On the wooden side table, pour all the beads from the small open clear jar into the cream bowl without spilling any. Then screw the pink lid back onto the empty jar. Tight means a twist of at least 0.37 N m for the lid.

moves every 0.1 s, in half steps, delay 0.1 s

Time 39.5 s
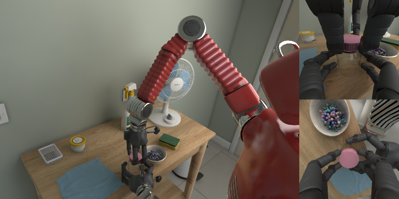C529 R505654411500600501534501406041t519472646i518529646m482529646r482473646e545532445 L505668410475522594597500526064t519540646i518460647m482459646r482540646e509604290

R501482498t500493500i500506500m500506500r500492500e512500512 L506494483t500506500i500494500m500494500r500507500
R503464499t500491500i500509500m500509500r500490501e526504530 L511488468t500508500i500491500m500492500r500509500
R502448501e536510546 L516482452
R500434500t500496501e541514553 L518474438
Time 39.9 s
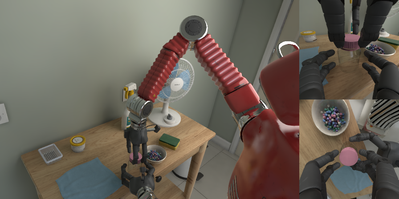C529 R505650410500600501534501406052t519466646i518534646m482534646r482466646e548532448 L506667406474522594596500526075t519546646i518455647m482455647r482546647e508603287

R503434499e537520548 L520470434
R502446501t500499500e529518538 L517472446m500499500
R502462501e517514524 L512476461
R500478500e507508512 L507486481
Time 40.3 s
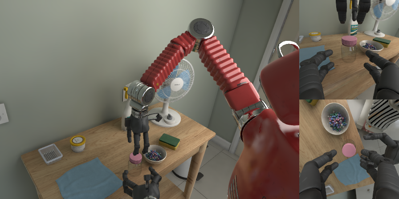C529 R505637410500600501534501406060t519462647i518538646m482537646r482463646e556536458 L510662393474522594596500526081t519548646i518451646m482452647r482549647e507597276

L503494493
hold
hold
hold
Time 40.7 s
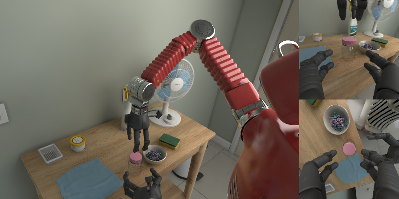C529 R504635411500600501534501406060t519462646i518538646m482537646r482463646e557537460 L511660391474522594597500526081t519548646i518451646m482451647r482549647e506596274

hold
hold
hold
hold
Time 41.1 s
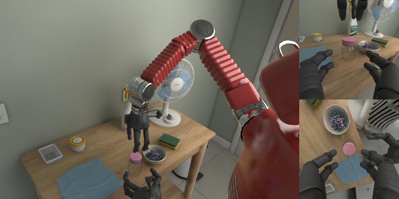C529 R504635410500600501534501406060t519462646i518538646m482537646r482463646e557537460 L510660391475522594597500526081t519548646i518451646m482451647r482549647e506596274

hold
hold
